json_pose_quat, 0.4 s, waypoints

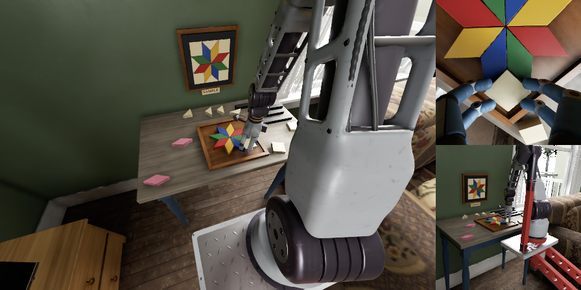R 681 -100 30, 0 0 -100, 71 -71 0, 45, tips 19 -32 132, 18 29 131, -18 27 131, -18 -29 131. Camera 305 167 541, 62 -19 -76, -29 -96 0
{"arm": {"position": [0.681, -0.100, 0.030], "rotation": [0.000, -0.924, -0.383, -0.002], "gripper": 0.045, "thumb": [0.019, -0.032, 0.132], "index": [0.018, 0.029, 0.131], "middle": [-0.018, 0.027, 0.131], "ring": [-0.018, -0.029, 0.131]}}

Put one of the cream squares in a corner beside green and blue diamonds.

{"arm": {"position": [0.680, -0.102, 0.040], "rotation": [0.000, -0.925, -0.379, -0.002], "gripper": 0.052, "thumb": [0.019, -0.036, 0.137], "index": [0.018, 0.035, 0.134], "middle": [-0.018, 0.032, 0.131], "ring": [-0.018, -0.035, 0.134]}}
